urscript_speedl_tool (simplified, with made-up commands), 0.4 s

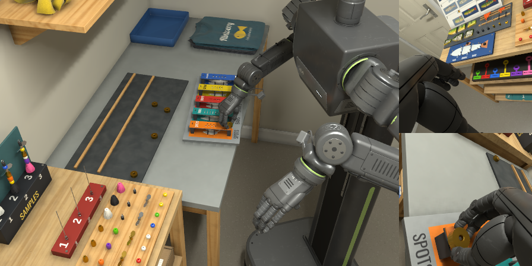R 89 1080 1246, 0 100 0, -82 0 -58, 17, tips 10 24 104, 21 54 105, 5 53 105, -9 36 47, -18 36 43. L 148 757 580, 0 100 0, 91 0 41, 81, tips 13 10 103, 18 -89 104, 3 -90 105, -11 -90 102, -24 -88 86. Base. Camera 1963, -1 67 74, 100 2 0

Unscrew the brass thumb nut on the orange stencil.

right: speedl(in_tool([0.000, 0.003, 0.000, 0.00, 0.03, -0.02]), a=5)
right: rq_move(191)
right: set_thumb([-0.003, -0.046, 0.014])
right: set_index([0.006, 0.035, 0.010])
right: set_middle([0.000, 0.019, 0.006])
right: set_ring([0.000, 0.000, 0.000])
right: set_little([0.000, 0.000, 0.000])
left: speedl(in_tool([0.001, 0.000, 0.000, 0.00, 0.00, 0.00]), a=5)
left: rq_move(0)
left: set_thumb([0.000, 0.000, 0.000])
left: set_index([0.000, 0.000, 0.000])
left: set_middle([0.000, 0.000, 0.000])
left: set_ring([0.000, 0.000, 0.000])
left: set_little([0.000, 0.000, 0.000])
set_base([0.000, 0.000, 0.000])
